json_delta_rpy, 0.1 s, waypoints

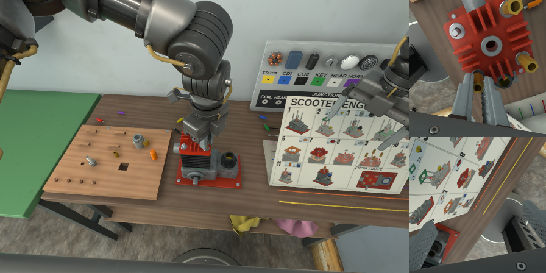R 428 -341 266, 0 0 -100, -76 -65 0, 110. L 427 14 188, 0 0 -100, 79 -61 0, 12. Base. Camera 125 3 606, 61 3 -79, 5 -100 0

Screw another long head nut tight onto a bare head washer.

{"right": {"position": {"x": -0.4, "y": 1.0, "z": 0.9}, "rotation": {"roll": 0.0, "pitch": -0.2, "yaw": 0.0}}, "left": {"position": {"x": -0.1, "y": -0.4, "z": 0.1}, "rotation": {"roll": -0.1, "pitch": 0.0, "yaw": -53.5}, "grip": 0.00}}
